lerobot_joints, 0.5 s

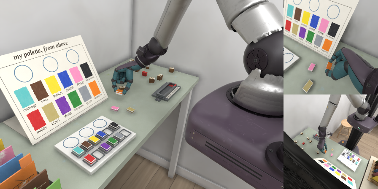R joints 17 54 2 99 -97 -36 75, 557 11 56, -14 36 -92, 93 37 0, 14, tips 15 26 124, 16 66 125, 6 44 71, -10 40 63, -21 39 57. Torso joints 737. Base. Camera -51 503 496, 60 -62 -50, -69 -72 6
{"j1.pos": 17.5, "j2.pos": 54.5, "j3.pos": 2.3, "j4.pos": 99.4, "j5.pos": -96.9, "j6.pos": -36.5, "j7.pos": 74.9, "grip.pos": 14, "thumb_x.pos": 15.2, "thumb_y.pos": 25.8, "thumb_z.pos": 123.9, "index_x.pos": 15.7, "index_y.pos": 65.5, "index_z.pos": 124.9, "middle_x.pos": 6.2, "middle_y.pos": 43.8, "middle_z.pos": 71.3, "ring_x.pos": -9.7, "ring_y.pos": 40.2, "ring_z.pos": 62.9, "little_x.pos": -20.8, "little_y.pos": 39.0, "little_z.pos": 56.6, "t1.pos": 737.5, "forward.pos": 0.0, "left.pos": 0.0, "turn_left.pos": 0.0}

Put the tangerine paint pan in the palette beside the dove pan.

{"j1.pos": 16.3, "j2.pos": 40.4, "j3.pos": 6.9, "j4.pos": 120.6, "j5.pos": -75.0, "j6.pos": -30.8, "j7.pos": 60.1, "grip.pos": 0, "thumb_x.pos": 16.4, "thumb_y.pos": 41.1, "thumb_z.pos": 120.0, "index_x.pos": 17.6, "index_y.pos": 49.7, "index_z.pos": 120.0, "middle_x.pos": 6.3, "middle_y.pos": 43.9, "middle_z.pos": 65.7, "ring_x.pos": -9.6, "ring_y.pos": 40.6, "ring_z.pos": 57.7, "little_x.pos": -20.6, "little_y.pos": 39.3, "little_z.pos": 53.3, "t1.pos": 737.4, "forward.pos": 0.1, "left.pos": 0.0, "turn_left.pos": 0.0}
